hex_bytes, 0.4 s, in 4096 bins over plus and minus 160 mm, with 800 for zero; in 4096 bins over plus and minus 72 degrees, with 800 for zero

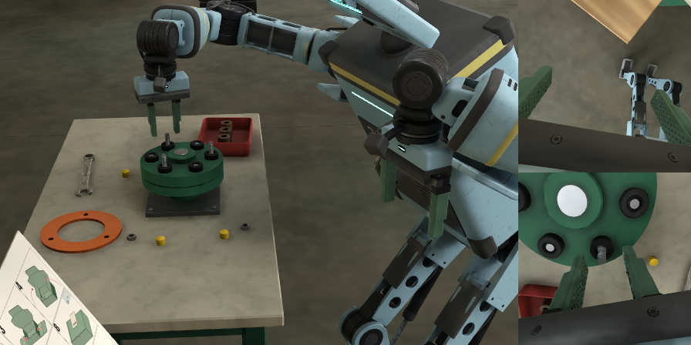R -220 667 1591, 0 100 0, -95 0 -32, 40. L 216 567 1021, 0 100 0, -43 0 90, 110. Base. Camera 817, -1 44 90, 100 2 0

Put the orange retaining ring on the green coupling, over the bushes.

98EB1779B808800678926800800800800800800000800800800
